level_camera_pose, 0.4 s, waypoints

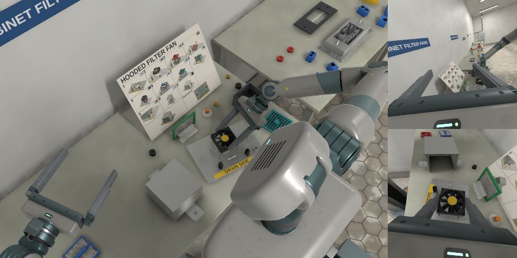R 112 1192 700, -62 71 -34, -48 0 88, 79. L -266 794 390, 38 7 92, 92 9 -39, 128. Camera 1273, -1 85 53, 100 1 0
R528798425438571466452500588079 L434699347538507592592509461128

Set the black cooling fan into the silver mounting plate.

R529799424437571467453499588069
